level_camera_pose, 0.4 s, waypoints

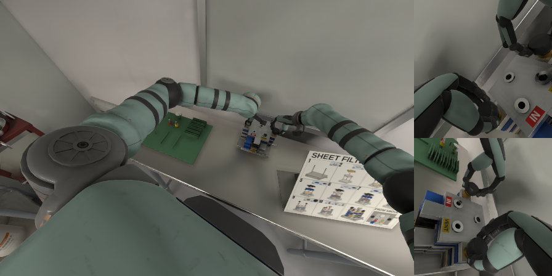R 332 515 421, 1 100 -1, -47 1 88, 27, tips 13 20 104, 18 60 105, 4 60 105. L 212 515 475, 0 100 0, -53 0 -85, 26, tips 13 -20 104, 18 -57 105, 3 -59 105. Base. Head 33 54. Camera 674, 0 81 59, 100 0 0
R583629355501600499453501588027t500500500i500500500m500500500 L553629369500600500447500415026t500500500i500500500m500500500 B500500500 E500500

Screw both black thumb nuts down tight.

R583629355501600499516500599011t502515496i499491498m500494498 L552629369500600500405500467011t500483495i499512496m501505498
